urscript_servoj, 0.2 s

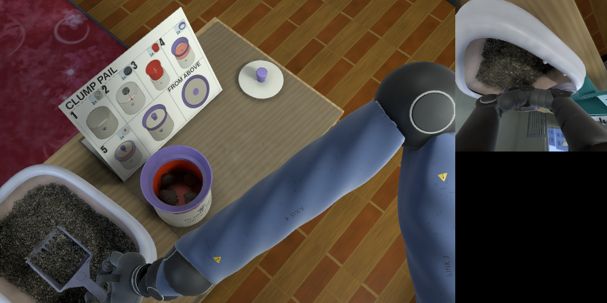R joints 130 22 -123 125 -33 -13 53, 713 116 185, 48 47 -74, -73 68 -4, 0, tips 0 -3 165, 15 -28 118, -15 32 178. Torso joints 532. Base. Camera 444 -28 1173, 30 -26 -92, -65 -76 0
servoj([2.2750, 0.3831, -2.1396, 2.1809, -0.5747, -0.2327, 0.9234])
rq_move(255)
set_thumb([0.000, -0.003, 0.165])
set_index([0.015, -0.028, 0.118])
set_middle([-0.015, 0.032, 0.178])
set_torso([0.532])
set_base([0.000, 0.000, 0.0000])

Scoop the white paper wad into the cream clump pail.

servoj([2.2741, 0.3832, -2.1390, 2.1810, -0.5754, -0.2300, 0.9225])
set_thumb([0.000, 0.003, 0.162])
set_index([0.015, -0.028, 0.117])
set_middle([-0.015, 0.017, 0.173])
set_base([0.000, 0.000, -0.0006])
